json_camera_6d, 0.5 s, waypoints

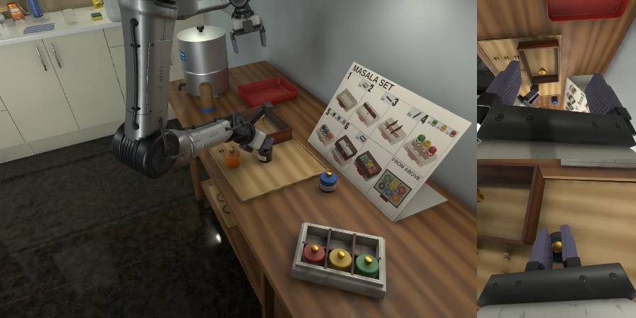R 88 -56 1066, 63 19 75, 63 44 -64, 16. L 41 -417 1223, 20 83 52, 97 -26 5, 94. Base. Camera 689, -6 -79 -61
{"right": {"position": [0.088, -0.056, 1.066], "rotation": [0.453, -0.877, -0.162, 0.629, 0.443, -0.638], "gripper": 0.016}, "left": {"position": [0.041, -0.417, 1.223], "rotation": [-0.172, -0.495, 0.852, 0.965, -0.257, 0.046], "gripper": 0.094}, "base": [0.000, 0.000, 0.000]}

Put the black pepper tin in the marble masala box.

{"right": {"position": [0.088, -0.068, 1.054], "rotation": [0.455, -0.875, -0.163, 0.626, 0.445, -0.641], "gripper": 0.000}, "left": {"position": [0.041, -0.417, 1.223], "rotation": [-0.172, -0.495, 0.852, 0.965, -0.257, 0.046], "gripper": 0.094}, "base": [0.000, 0.000, 0.000]}
